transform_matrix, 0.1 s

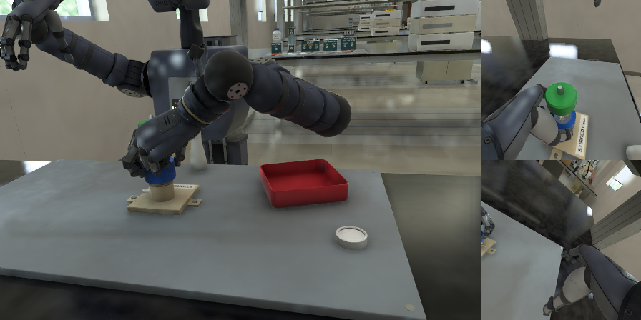R 518 -71 261, 0 0 -100, 100 0 0, 96, tips 15 -12 123, 21 106 124, 4 106 125, -13 107 122, -28 104 102. L 562 203 77, -38 -37 -85, -71 70 0, 48, tips 15 -15 124, 24 -77 125, 6 -78 125, -10 -40 61, -21 -40 55. Camera 1058 588 301, -86 -38 -35, -39 92 -6
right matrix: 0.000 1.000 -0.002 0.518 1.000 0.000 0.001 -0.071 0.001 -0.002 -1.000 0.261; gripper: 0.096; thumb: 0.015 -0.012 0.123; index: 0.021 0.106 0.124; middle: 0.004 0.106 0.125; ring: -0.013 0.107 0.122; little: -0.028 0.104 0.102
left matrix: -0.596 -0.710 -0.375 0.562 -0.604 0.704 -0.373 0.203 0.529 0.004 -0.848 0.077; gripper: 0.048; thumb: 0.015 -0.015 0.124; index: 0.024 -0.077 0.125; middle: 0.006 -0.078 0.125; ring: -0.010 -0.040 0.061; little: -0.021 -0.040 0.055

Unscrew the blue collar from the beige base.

right matrix: 0.000 1.000 -0.001 0.518 1.000 0.000 0.001 -0.072 0.001 -0.001 -1.000 0.261
left matrix: -0.307 -0.931 -0.197 0.562 -0.792 0.364 -0.490 0.205 0.528 0.005 -0.849 0.076; gripper: 0.034; thumb: 0.016 -0.030 0.123; index: 0.023 -0.070 0.125; middle: 0.006 -0.071 0.124; ring: -0.010 -0.040 0.059; little: -0.021 -0.040 0.053
